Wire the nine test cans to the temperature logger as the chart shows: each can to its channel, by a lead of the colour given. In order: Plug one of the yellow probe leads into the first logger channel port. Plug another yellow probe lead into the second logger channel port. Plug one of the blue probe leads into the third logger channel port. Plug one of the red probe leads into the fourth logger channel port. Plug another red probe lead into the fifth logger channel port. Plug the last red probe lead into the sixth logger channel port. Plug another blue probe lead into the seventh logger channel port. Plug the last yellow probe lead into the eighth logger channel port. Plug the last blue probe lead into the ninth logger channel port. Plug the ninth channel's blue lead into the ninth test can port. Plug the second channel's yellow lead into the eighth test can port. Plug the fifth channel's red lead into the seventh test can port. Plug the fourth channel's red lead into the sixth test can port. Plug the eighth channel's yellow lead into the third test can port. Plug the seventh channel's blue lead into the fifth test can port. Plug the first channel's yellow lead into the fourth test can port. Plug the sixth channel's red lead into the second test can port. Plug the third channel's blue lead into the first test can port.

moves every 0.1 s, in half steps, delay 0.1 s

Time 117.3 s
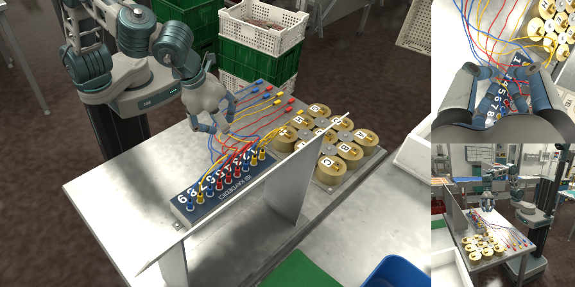C545 R505643419537592515558490420030t500475657i525500657m500525657r475500657e425567447

R553496601471400474500
R552498603469402472500
R550500607469402470500
R548500610467402468500
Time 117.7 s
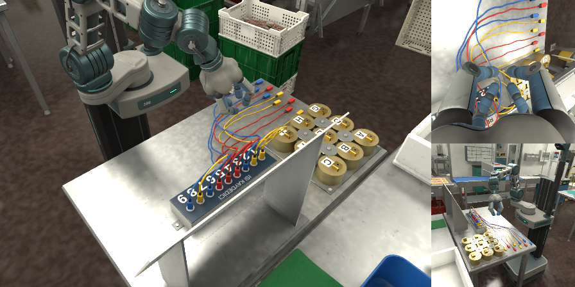C545 R516643441541588523591462483030t500475657i525500657m500525657r475500657e428566452

R547504612465404468500
R545506616464406464500e517508526
R542510620464406462500e519510526
R540518623464408460500
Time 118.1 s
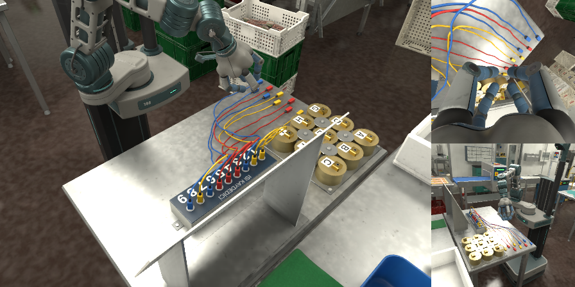C545 R526644466544584531565447554030t500475657i525500657m500525657r475500657e432567457

R542526624464412460500
R540540621464418462500
R535548615470430464500
R528560590482460478500
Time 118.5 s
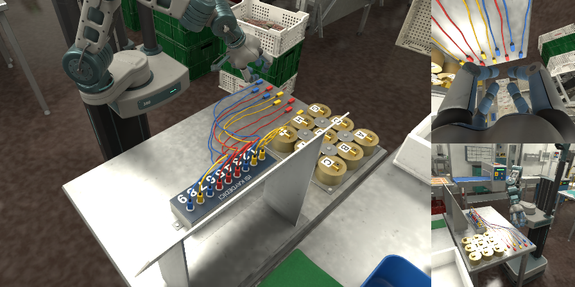C545 R534651492546580538506455589030t500475657i525500657m500525657r475500657e441569462

R521566561493486491500
R514558534
R506548515
R502528504
